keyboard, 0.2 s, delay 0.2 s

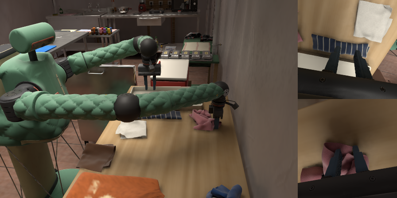R 328 728 1083, 0 100 0, -22 0 -98, 24. L -15 514 1135, 0 100 0, -100 0 10, 30. Base. Camera 746, -2 46 89, 100 4 0

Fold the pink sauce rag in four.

R> f1 w2 x3
